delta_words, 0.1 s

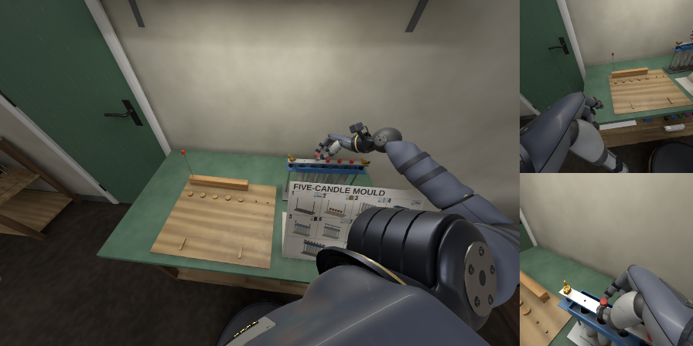R 226 444 508, -58 81 -2, -11 -6 99, 2, tips 15 34 124, 16 57 126, 6 45 63, -10 43 56, -22 42 51. L -480 361 13, 49 87 4, 9 0 -100, 72, tips 15 12 123, 16 -105 124, 6 -43 74, -10 -40 66, -22 -39 60. Base. Head -35 47. Camera 693, 0 73 68, 100 0 0

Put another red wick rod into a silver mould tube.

R down 15 tipaway 0 close 1t502517494i503483493m500500500r500500500l501499500 L right 0 close 1t500500500i500500500m500500500r500500500l500500500 B500500500
